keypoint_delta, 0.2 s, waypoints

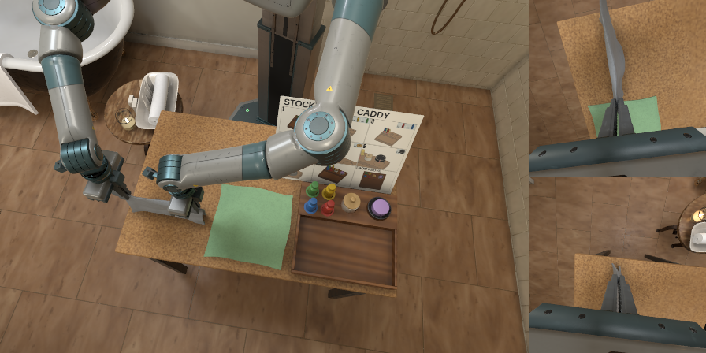R -407 932 326, 0 100 -1, 19 1 98, 4. L -193 932 285, 0 100 -1, 19 1 98, 4. Base. Camera 1858, 1 92 38, 100 -2 0

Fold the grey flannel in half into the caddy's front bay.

R536450484500501506499500497 L533450470499500498501500507 B501500500
